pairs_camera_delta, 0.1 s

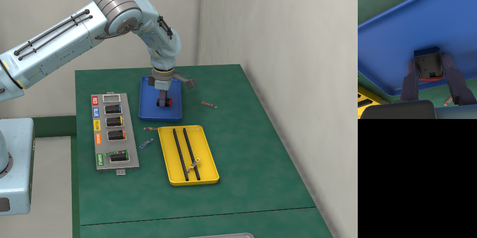R -50 -54 1833, -4 85 53, 15 -52 84, 31. Camera 960, 4 -84 -53

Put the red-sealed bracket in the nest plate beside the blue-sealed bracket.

position x=-3 y=-13 z=-8 rotation rx=+0.0 ry=-0.2 rz=-0.1 grip=-5
